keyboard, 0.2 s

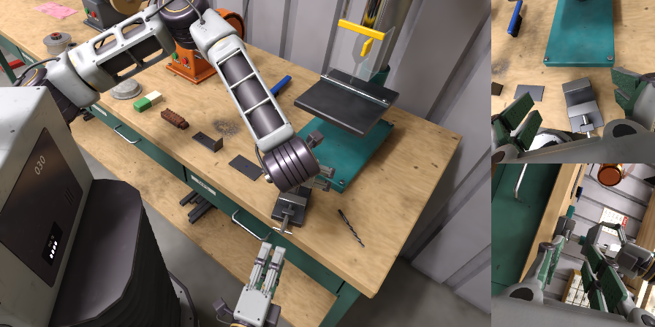R 72 644 309, 36 0 93, -7 -100 3, 40. L 138 562 488, 23 77 60, 93 -1 -36, 112. Camera 698, 2 74 67, 100 -2 0

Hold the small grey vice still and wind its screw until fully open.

L> r2 s1
